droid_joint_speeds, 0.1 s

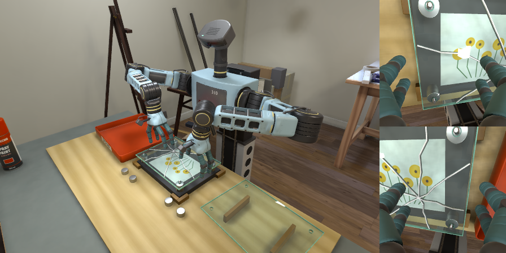R joints 107 30 -95 108 -72 77 -14, 408 -11 98, 0 21 -98, 1 -98 -21, 98, tips 18 -57 131, 19 57 131, -19 57 132, -19 -57 131. L joints 109 66 -97 119 -72 85 -36, 408 203 99, 0 -21 -98, 0 -98 21, 98, tips 19 57 131, 19 -57 131, -19 -57 131, -19 58 131. Torso joints 724. Base. Camera 871 707 613, -58 -67 -47, -74 67 -2

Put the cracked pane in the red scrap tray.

[-0.06, 0.01, -0.06, 0.05, -0.09, -0.08, 0.03, 0.12, 0.000, 0.000, 0.000, 0.000, 0.000, 0.000, 0.000, 0.000, 0.000, 0.000, 0.000, 0.000, -0.06, 0.02, -0.07, 0.05, -0.09, -0.10, 0.00, 0.12, 0.000, 0.000, 0.000, 0.000, 0.000, 0.000, 0.000, 0.000, 0.000, 0.000, 0.000, 0.000, 0.000, 0.000, 0.000, 0.00]
